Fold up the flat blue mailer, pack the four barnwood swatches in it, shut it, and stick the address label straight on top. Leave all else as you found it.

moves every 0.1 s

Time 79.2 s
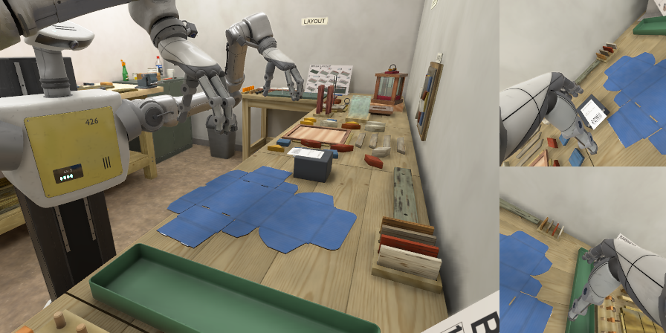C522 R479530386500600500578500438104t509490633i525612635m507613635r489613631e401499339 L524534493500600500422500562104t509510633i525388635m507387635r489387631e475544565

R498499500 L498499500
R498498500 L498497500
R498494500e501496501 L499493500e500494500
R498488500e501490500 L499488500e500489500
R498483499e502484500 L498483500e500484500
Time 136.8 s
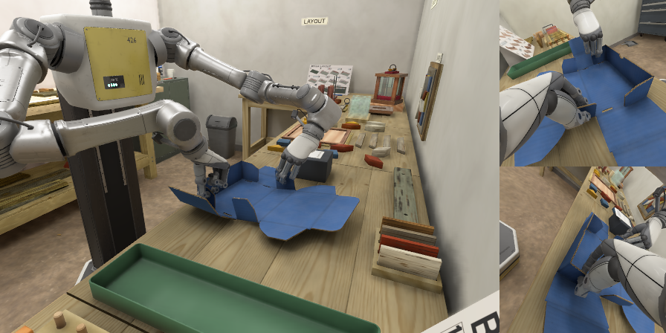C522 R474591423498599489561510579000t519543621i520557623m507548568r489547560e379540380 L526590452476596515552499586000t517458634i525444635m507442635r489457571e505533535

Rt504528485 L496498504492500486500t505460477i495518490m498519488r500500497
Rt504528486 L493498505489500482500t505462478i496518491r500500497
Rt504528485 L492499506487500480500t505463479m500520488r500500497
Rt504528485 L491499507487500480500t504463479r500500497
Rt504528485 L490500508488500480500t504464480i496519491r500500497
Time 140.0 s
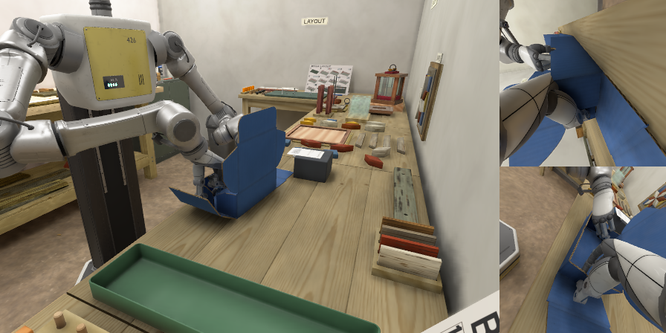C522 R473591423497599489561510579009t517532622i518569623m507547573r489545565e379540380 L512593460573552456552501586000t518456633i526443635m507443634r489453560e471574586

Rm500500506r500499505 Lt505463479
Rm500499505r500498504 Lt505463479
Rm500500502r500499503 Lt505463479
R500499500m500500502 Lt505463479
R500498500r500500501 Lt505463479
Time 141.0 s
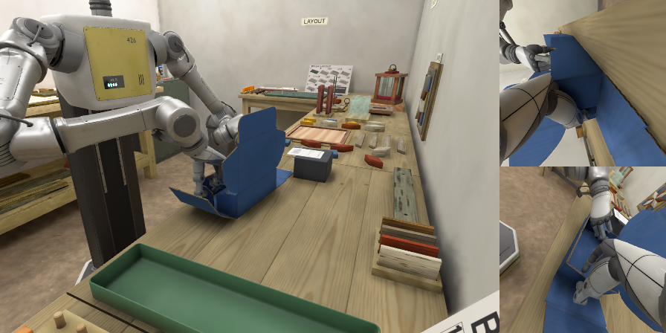C522 R473587423497599489561510579011t517532622i518570623m507547580r489544571e379539379 L512593460573552456552501586000t518456633i526443635m507443634r489453560e471574586

R498463499 Lt505463479
R498455496 Lt505463479
R492459485505499497500 Lt505463479
R485468472512498493500 Lt505463479
R478481462518497491500 Lt505463479
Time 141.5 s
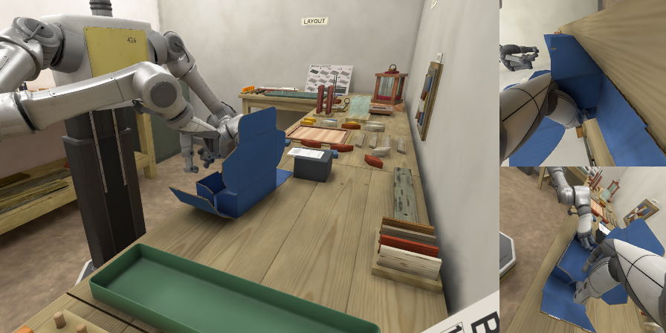C522 R469567415505600500559497580011t517532622i518570623m507547580r489544571e372530373 L512593460573552456552501586000t518456633i526443635m507443634r489453560e471574586

R476491456520496489500 Lt505463479
R476498454521496489500 Lt505463479
R476503455521496489500 Lt505463479
R481518464519497489500 Lt505463479
R488536477516498490500 Lt505463479
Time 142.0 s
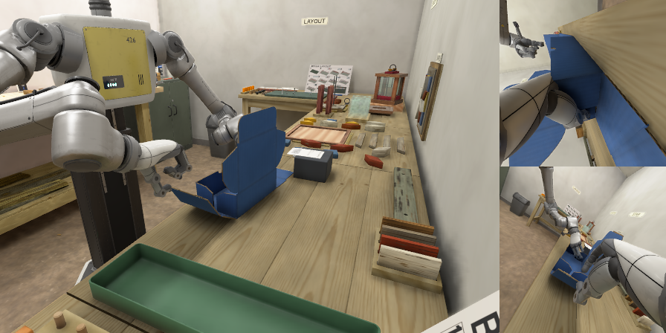C522 R458570394525590537549456575011t517532622i518570623m507547580r489544571e353536374 L512593460573552456552501586000t518456633i526443635m507443634r489453560e471574587

R496548491515499492500 Lt505463479
R502551503513500492500 Lt505463479
R503537507508500495500 Lt505463479
R501515504503500498500 Lt505463479
R500502501 Lt505463479m498518490
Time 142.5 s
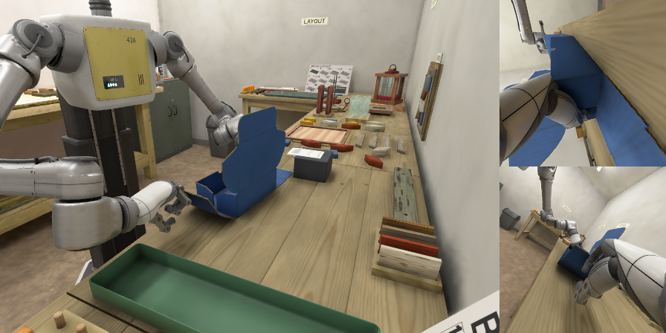C522 R459588395533579551543439567011t517532622i518570623m507547580r489544571e355552382 L512593460573552456552501586000t518456633i526443635m507443634r489453560e471574587

Lt505463479
Rt500499500i500501501 Lt505463479
R504504508502500499500t499496500i499504501 Lt505463478
R509509517505501497500t499492500i499507500 L501506501t505463478
R513508523508501495500t498490500i498510500 L501505501499500498500t505463478
R515502525509500494500e512515512 L502505501499500497500t505463479
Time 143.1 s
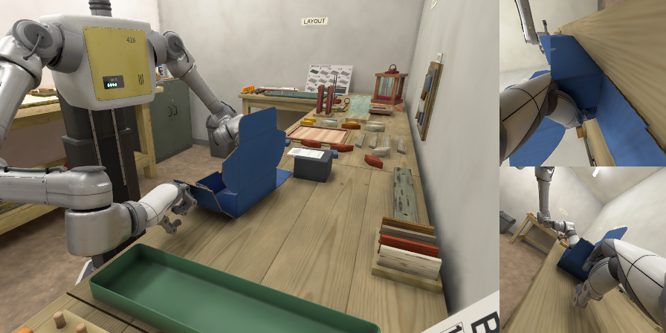C522 R462590401537574556540433562021t515525623i517577624m507547580r489544571e357557386 L512593459573551455552501586000t518456633i526443635m507443634r489453560e471574587

R516497525508500495500 Lt505463479
R516494524506500496500 Lt505463479m498518489
R514491524504500497500i500502499 Lt505463479
R513489522 Lt505463479m498518489
R513488521 Lt505463479
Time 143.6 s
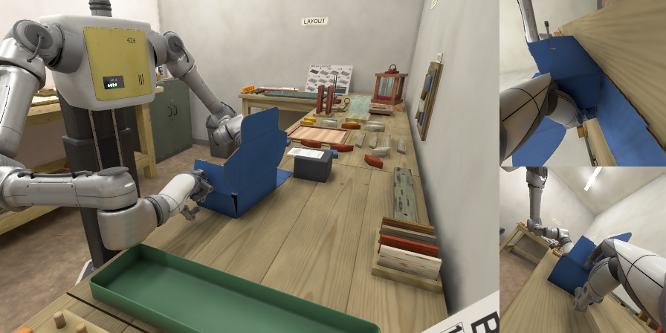C522 R470587414541566563536425555027t515521623i517581623m507547580r489544571e362562391 L513593459574550455552500586000t518456633i526443635m508443635r489453560e470574586

R513487520499500501500 Lt505463479
R512490519497500502500e506494496 Lt505463479
R511495518494501503500 Lt505463479
R509501517489501507500i499502502 Lt505463479
R508504515485502510500 Lt505463479
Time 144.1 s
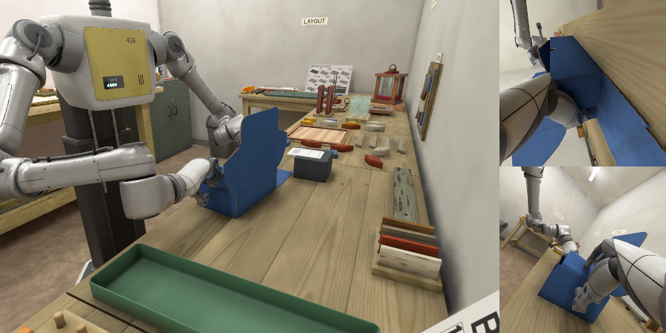C522 R476583423537574557541432562028t515521623i517581622m507547580r489544571e365558388 L513593459574550455552500586000t518456633i526443635m507443635r489453560e470574586

R506504512482502512500 Lt505463479
R504504508481501512500 Lt505463479
R503503505481500512500 Lt505463479
R503504504481500513500 Lt505463479
R502504503480500513500 Lt505463479
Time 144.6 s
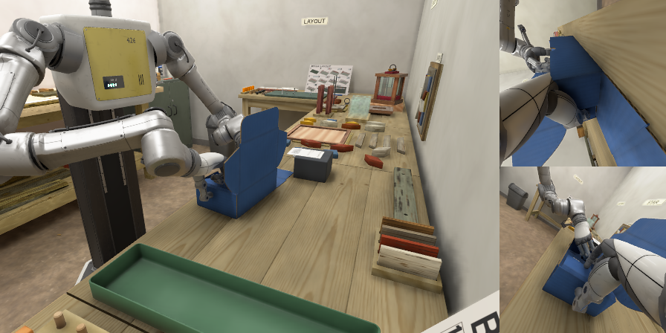C522 R478587426518595527553468578028t515520623i516583624m507547580r489544571e372545380 L513593459574551455552500586000t518456633i526443635m507443635r489453560e470574586

R502504504481500513500 Lt505463479
R501503503487500509500i500499501 Lt505463479
R500501501494500504500i500499500 Lt505463479
Ri500498500 Lt505463479
Rt500502500i501497500 Lt505463479
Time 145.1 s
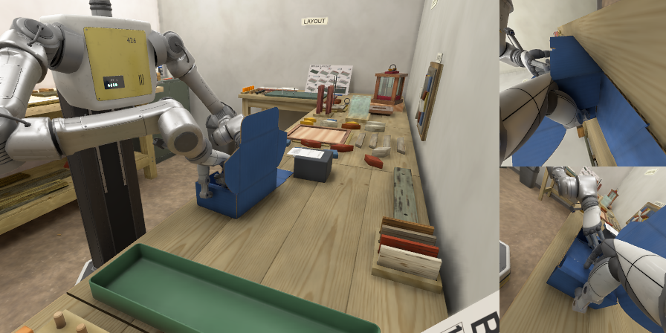C522 R478588426504600508556491582028t515520623i516582624m507547580r489544571e380539379 L513593459574551455552500586000t518456633i526443635m507443635r489453560e470575586

Rt500504499i501496499m500500498r500500498 Lt505463479
R500502501497500502500t500504499m500500497 Lt505463479
R500503501493500504500t500505499i500495498r500500498 Lt505463479
R500504501491500505500i500495499m500500498 Lt505463479
R499504500491500506500t500504499r500500499 Lt505463479
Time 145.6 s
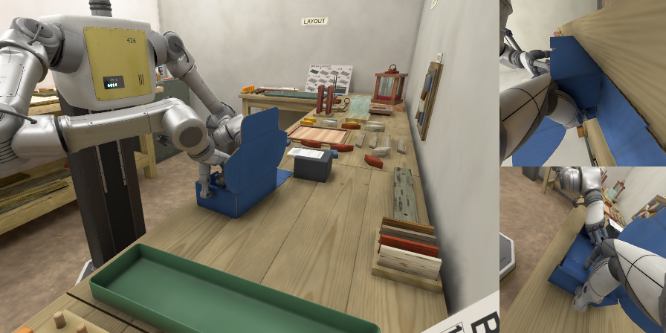C522 R478589425500600499556501583024t515523622i517579623m507547577r489544569e383537379 L513593459574551455552500586000t518456633i526443635m507443635r489453560e470574586

R499503500491500507500t500505500i500496500 Lt505463479
R500503500491500506500t500505499i501495499 Lt505463479
R500502500491500506500t500506500i501494499m500500499r500500499 Lt505463479
R499502500491500506500t500507499i501494499 Lt505463479
R499501499492500505500t500508499i501494499m500500499 Lt505463479
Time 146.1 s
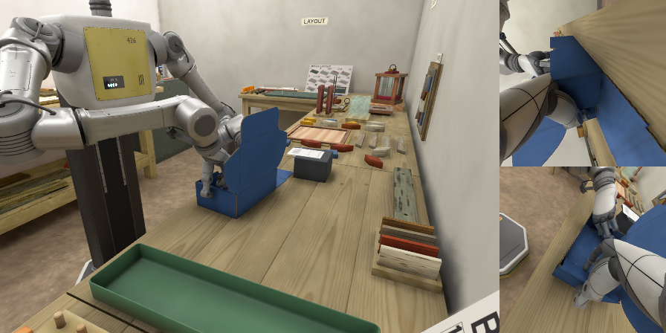C522 R477591424488598483555521581018t516527622i518574622m507547576r489544568e390533381 L513593459574551455552500586000t518456633i526443635m507443635r489453560e470575586

R499501499493500505500t500509499i501493499m500500499r500501499 Lt505463479m498519488
R499501500494500504500t500509498i501492498 Lt505463479
R499501500495500503500t500509498i501492498m500500499 Lt505463479
R498500499t500511498i501492498m500500499r500500499 Lt505463479
Rt500511498i501492498 Lt505463479
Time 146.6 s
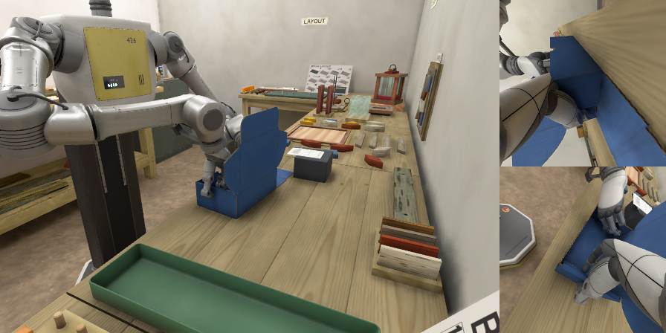C522 R476591423482595474553532578010t517532621i518569622m507547575r489545567e394531382 L513593459574551455552500586000t518456633i526443635m506443635r489453560e470574586

R498499499t500512497i501491497m500500499r500500499 Lt505463479
Rt501513496i502489496r500500499 Lt505463479
R498500498t500513496i502487495m500500499 Lt505463479
R498499498t500514496i502486495m500500499 Lt505463479
R498499498t500514496i502485495r500500499 Lt505463479
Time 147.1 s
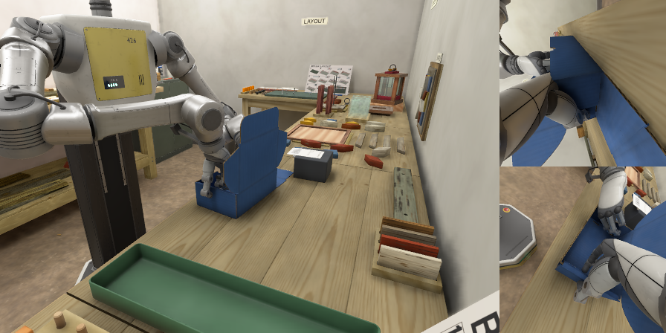C522 R476591423482595474553532579008t517534622i518570623m507547573r489544565e394531381 L513593460574551455552500586000t518456633i526443635m506443635r489453560e470574586

R498499498t501514495i503484494m500500499 Lt505463479
R498499497t500514495i503483493 Lt505463479
Rt500515494i503482492m500500499r500501499 Lt505463479
Rt500515494i503481491 Lt505463479
Rt500516494i503480491m500500499 Lt505463479
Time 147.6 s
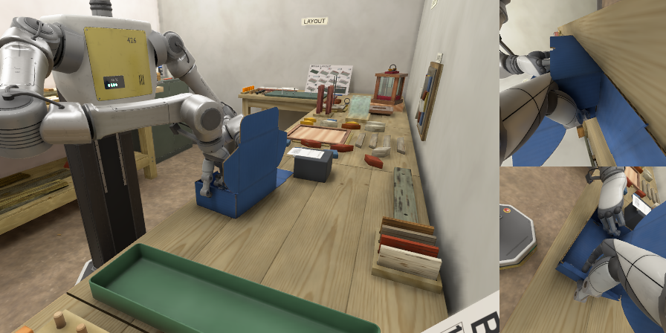C522 R476590423482595474553531579007t517535622i518570623m507547572r489545564e393531381 L513593460574551455552500586000t518456633i526443635m506443635r489453560e471574586

Rt500516494i504480491r500500499 Lt505463479
R499500498500500500500t500517493 Lt505463479
R499499498501500499500t501519493i504479490m500501499 Lt505463479
R499499499502500498500t501519492i503481490 Lt505463479
R499499500503501498500t501520492i503481491 Lt505463479
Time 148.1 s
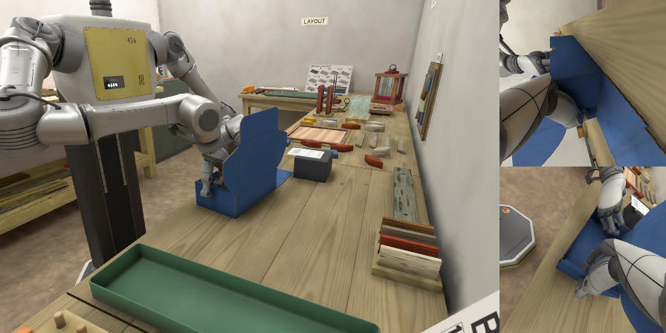C522 R475590422484596476553529579000t518540621i521562622m507549570r489545563e392531380 L513593459574551455552500585000t518456633i526443635m506443635r489453560e471574586

R499499500504501498500t501521491i502482491m500499499r500501499 Lt505463479
R499498499503500498500t501522490i503481490 Lt504463479
R499499499503500498500t501524489i504480488 Lt504463479
Rt501524489i504478487 Lt504463479
Rt501524488r500500499 Lt504463479
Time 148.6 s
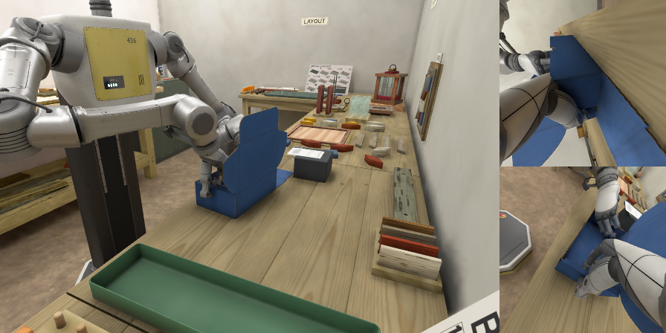C522 R475590422487597482555522581000t518541622i520562623m507548569r489546562e389532379 L512593459574551455552500585000t518456633i526443635m506443635r489453560e471574586

R500499501500500500500t502524488i504477486m500500499 Lt504463479
Rt502525487i505476485 Lt504463479
R500500500t502526487 Lt504463479
R500500499505500496500t502526486i505476484m500501499 Lt504463479
R500501499513500491500t502526486r500500499 Lt504463479
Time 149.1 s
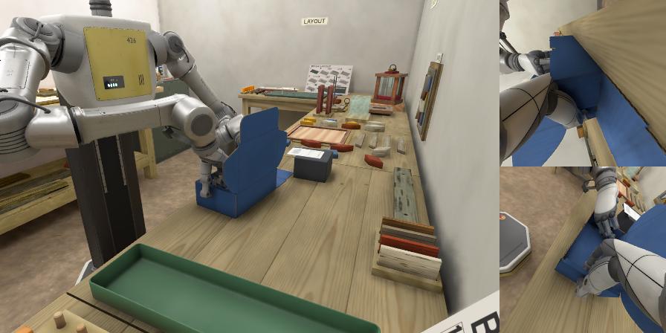C522 R475590422490598486555518582000t518541621i519561623m507548568r489546561e387533379 L513593460574551455552500585000t518456633i526443635m506443635r489453560e471574586

R499502498517500488500t502526486 Lt504463479
R499501498518499487500t502526487e474514498 Lt504463479
R500503499513499491500t502526487 Lt504463479
R500506500t502527487 Lt504463479
R500509501502500499500t502527487 Lt504463479
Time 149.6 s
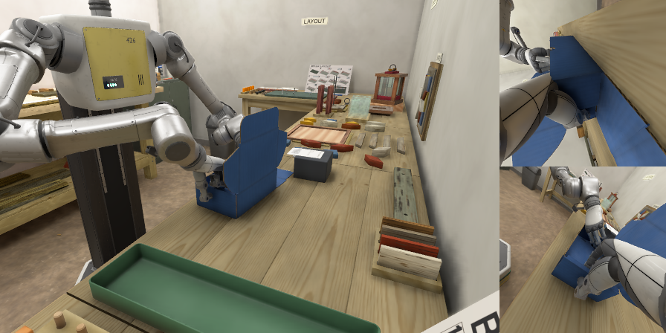C522 R476590422507599509554489583000t518540621i519561623m507551567r489546560e376538378 L513593460574551455552500586000t518456633i526443635m506443635r489453560e471574586

R500511501t502527487 Lt504463479
R500512501t503527487i505476483 Lt504463479
Rt503527487 Lt504463479
Rt503527487 Lt504463479
Rt503527487 Lt504463479
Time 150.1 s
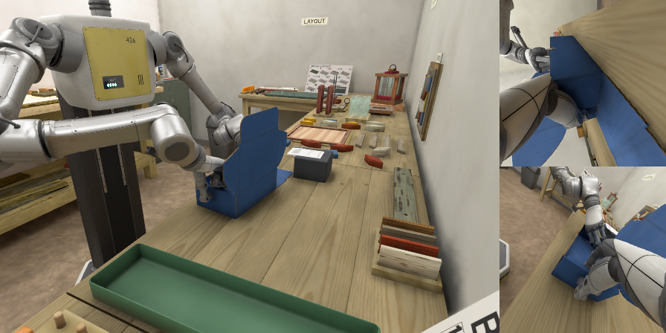C522 R476590422507599509555489583000t518539621i520560623m507551567r489546560e376539378 L513593460574551455552500586000t518456633i526443635m506443635r489453560e471574586

Rt503527488i505477484 Lt504463479
R500513501t502524490i504480486 Lt504463479
R500514501t502522491i504481487 Lt504463479
R500515501t502521492i504483489 Lt504463479
R500516500t502521493 Lt504463479
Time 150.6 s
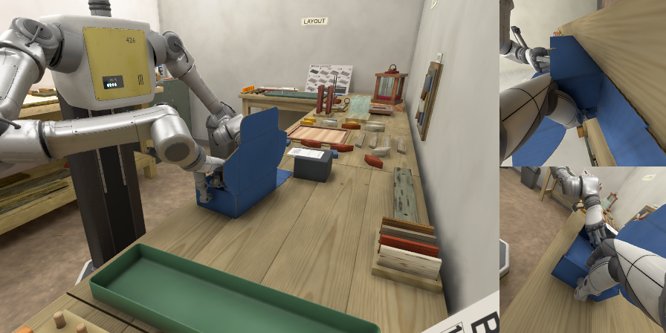C522 R476591422508599509554488583000t518538620i519559623m507551567r489546560e376539378 L513593460574551455552500586000t518456633i526443635m506443635r489453560e471574586

R499517500t502522492 Lt504463479
R499518500t502522492 Lt504463479
R499520500t502521492i503485490 Lt504463479
R499521500t502521493 Lt504463479
Rt502522492 Lt504463479m498519487
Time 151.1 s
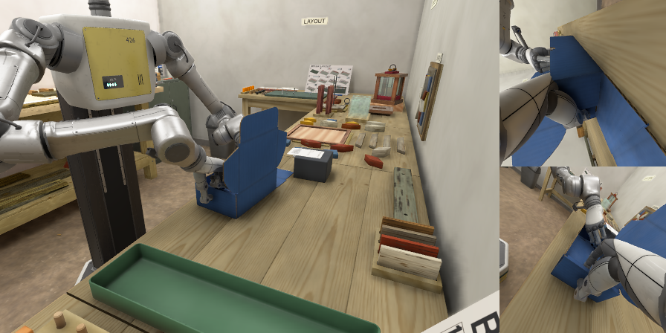C522 R476591422509599508554488583001t518537621i521558622m507550566r489546560e376539378 L513593460574551455552500586000t518456633i526443635m506443635r489453560e471574586

Rt502523492i502485490 Lt504463479
R498516499502500503500t502522491 Lt504463479
R498512499501500504500t502522492i502486491 Lt504463479m498519488
R498510500t502521492 Lt504463479
Rt502520493i503487492 Lt504463479m498519488
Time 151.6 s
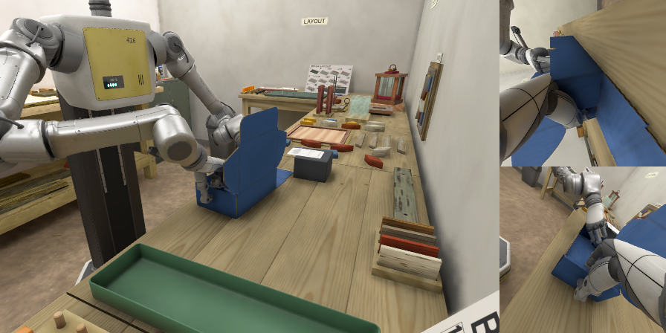C522 R476591422507600507554490583001t518537622i519558622m507550566r489546560e377539378 L512593460574551456551500586000t518456633i526443635m506443634r489453560e471575586

Rt502520492i503488492 Lt504463479
Rt502519493 Lt504463479
Rt502519493i503488493 Lt503467483i495518491m499517489
Rt502519493 Lt501484494i497508497m500508496
Rt502519493 Lt500501500i501500500m500501500
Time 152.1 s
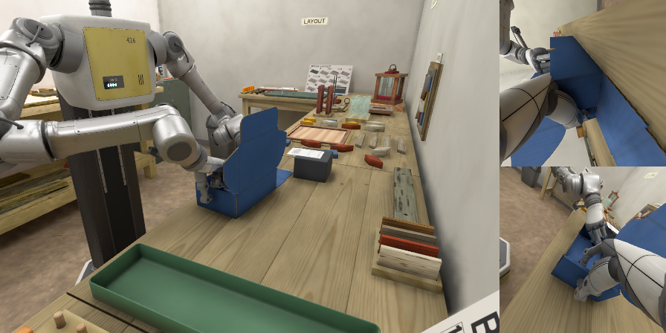C522 R476591422507599508555490583001t518537622i528558623m507550566r489546560e377539378 L512593460574551456552500586000t517456633i524442635m507443635r489453560e471574586

Rt502519493i495489493 Li503500500m499500500
Rt502520492 Li502499500m499499500
Rt502520492i495488492 Lt500499499
Rt502519493i499487492 Lt500501499i500498499m500498499
Rt502519492 Lt499505500i500494500m500494500r500501502
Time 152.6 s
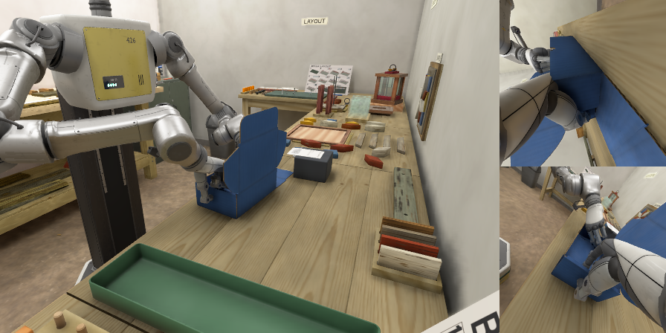C522 R476591422507599508555490583001t518538622i520559622m507550566r489546560e377539378 L512593460573551456552500586003t517459633i526440635m506441634r489453560e471574586

Rt502519493 Lt498510500i500490500m501490500r500502505
Rt502519493i502488493 Lt498512501i500488501m501488501r500501506
Rt502519493 Lt498510501i499490500m501489501r500501506
Rt502519493 Lr500501505
Rt502519493 Lm500497500r500502504
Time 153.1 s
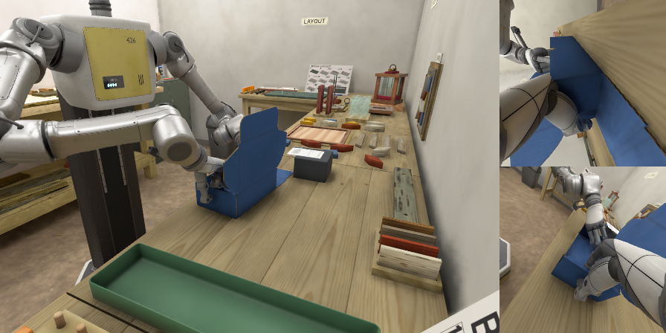C522 R476591422506599508554490583001t518538622i519559622m507550566r489546560e377539378 L512593460573552456552500586031t515473634i525426635m507425636r489456569e471574586

Rt502518493 Lr500501503
Rt502518493
Rt502518493
Rt502519493
Rt502519493
Rt502519493
Rt502519493 L502501500502500504500
Rt502519493 L503495499507500511500
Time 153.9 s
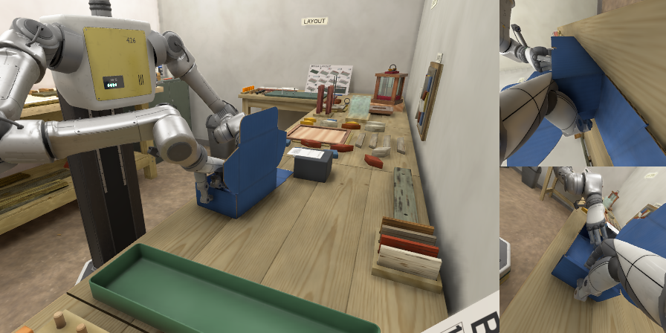C522 R476591422506599508555490583000t518538622i520559622m507550566r489546560e377539378 L513593460570557458552500586032t515473634i525425635m507425635r489456571e473573586

Rt502518493 L503482499509500514500
Rt502519493 L500469500509500515500
Rt502520492 L497458502508500513500
Rt502520492i503487492 L496451503507501510500
Rt502520492 L497463502505501507500
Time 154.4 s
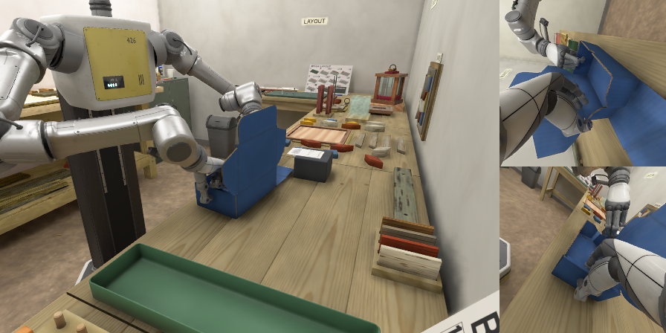C522 R476591422506599508555490583000t518538622i520558622m507550565r489546560e377539378 L511574461555577467552499585032t515473634i525425635m507425635r489456571e493554582

Rt502521492 L499484500
Rt502521492i503486492 L500496500
Rt502522491
Rt502522491
Rt502521491
Rt502521492
Rt502521492 L501501499
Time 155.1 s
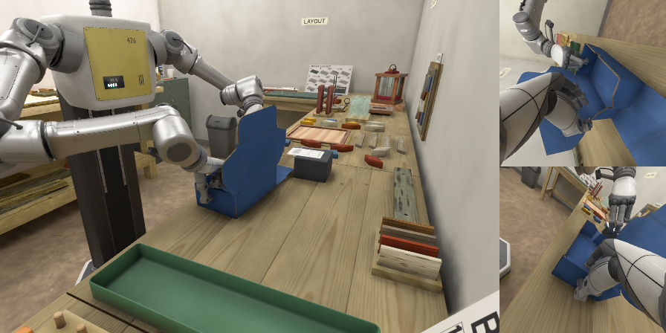C522 R476591422506599508555490583000t518538622i520558621m507550565r489546560e377539378 L511573461554578468552499585032t515473634i525425635m507425635r489456571e496550582

Rt502522492
Rt502521492 L500500499
Rt502521492
Rt502521492
Rt502521492i503487492 Li500499500
Rt502521492 Lt499506501i499492502m499506496
Rt502521492 Lt497518502i497479503m499519482
Rt502521492 Lt495529500i496470500m499528461
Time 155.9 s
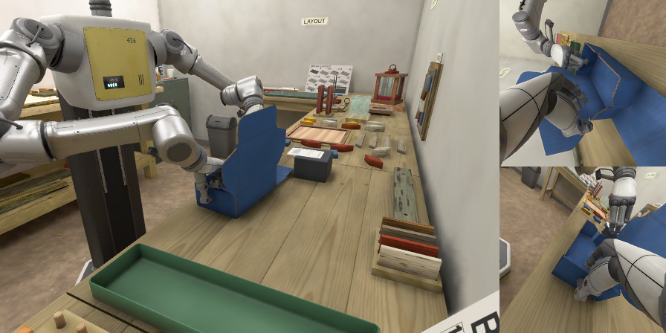C522 R476591422506599508555490583000t518538622i520558621m507550565r489546560e377539378 L511573461554578468552499585039t513480635i524416638m506434629r489456571e496550581

Rt502521492 Lt495529498i494473497m500518457
Rt502521492 Lt497520497i494483496m501507467
Rt502521492
Rt502521492 Lm501501494
Rt502521492 Lm500500497
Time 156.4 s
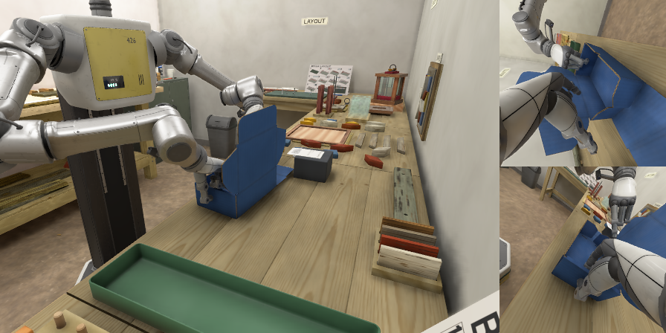C522 R476591422506599508555490583000t518538622i520558621m507550565r489546560e377539378 L511573461554578468552499585074t509510633i517388634m507453582r489456571e496550581

R499508501t502521492
R499504501t502521492 Lm500500499
R498500499t502521492
R497499494501498501500t502520492
R495499489500497500500t502518492i503488493
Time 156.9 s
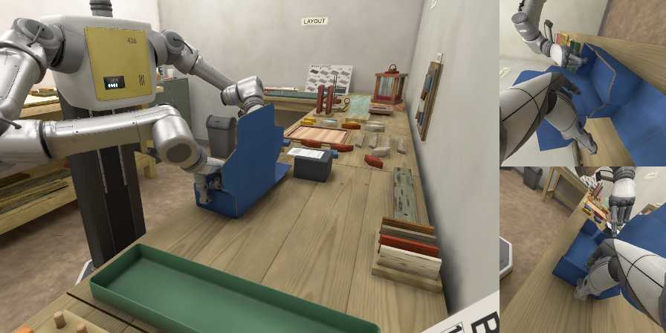C522 R476591420505599509553490584000t518539622i520559622m507549566r489546560e376538378 L512573461554578468552499585074t509510633i517388634m507453580r489456571e496551582

R494499486500497500500t501515493i502490494
R494499484500497501500t501513495i500492495
R494500484500497501500t501511496i497493496
R494500485500497500500t501510496i500493496
R494500485500496500500t501509496i500493496
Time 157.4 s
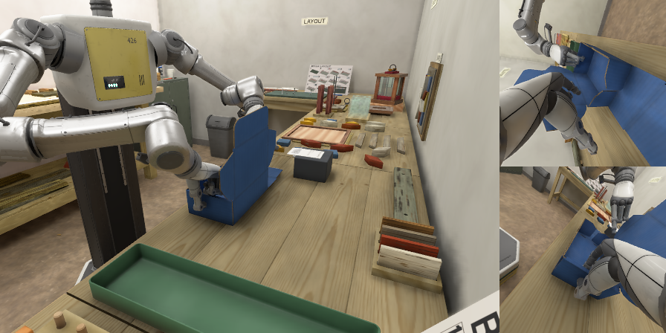C522 R473591411505600508548490587000t518539622i520560622m507550567r489546560e374536376 L512573461554578468552499585074t509510633i517388634m507453580r489456571e496550582

R494500485500496501500t501509496
R495500484500497501500t501509496
R495500485500497500500t501510496
R494500485500497500500t501511496i501492496
R495501487500498501500t502512496i502491496
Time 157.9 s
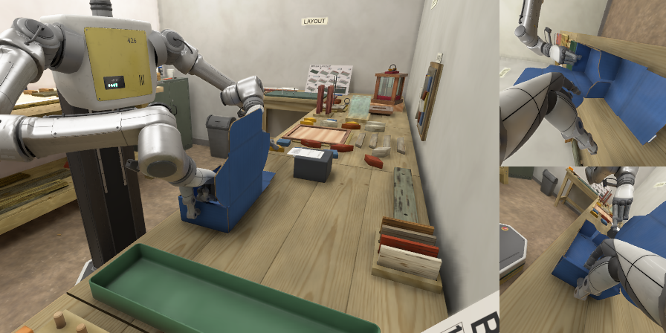C522 R470591403504600509543490590000t518539622i519560622m507549567r489546560e374534375 L511573461554578468552499585074t509510633i517388634m507453580r489456571e496550582

R497503493t502512496
R499505499499500500500t501511496
R499505500t501509496i501492496
R499505500t501508497i500494497
Rt501508497
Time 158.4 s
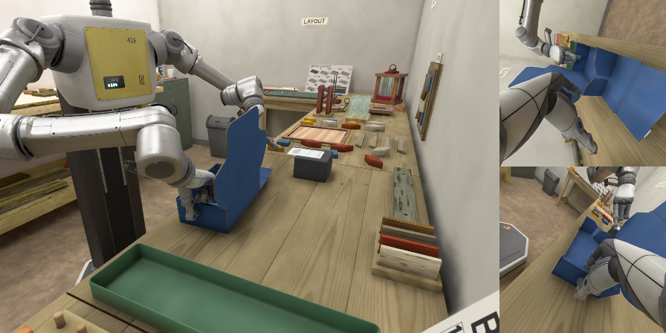C522 R470591402504600508542491590000t518539622i519560622m507549566r489546560e374534375 L511573461554578468552499585074t509510633i517388634m507453580r489456571e496550582

Rt501509497i501493497
Rt501510496i501492496
Rt501506498i501495498 L498499502501499502500t501495501i500508502
Rt500501500i500499500m500500501 L493498506501497506500t501492501i499511502
R499503500t500499500i500501500 L489498509501495510500t502490501i500513501
R499499501500499500500m500500501 L488498511501495511500t502490500i500511499
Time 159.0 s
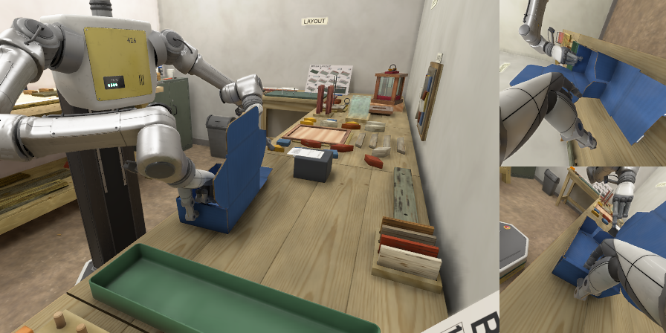C522 R470591402504600508542491590001t518538623i519561623m507550565r489546560e374534375 L509573463548583471548502588060t510502634i516399636m507453580r489456571e496550583

R499491501500498500500t500499500i500501500 L488498512502495511500t502490500i500509497
R500480502501497500500t500499500i500501500e506488497 L489498512502495511500t502491497i500509494
R501471506500497500500t499496500i499504500r500500501 L489499512501495511500t502491493i500509491
R504469513499497500500 L490500513501495512500t502491490i500510491
R508476524i500502500 L491502514502495512500t502491491i499504495
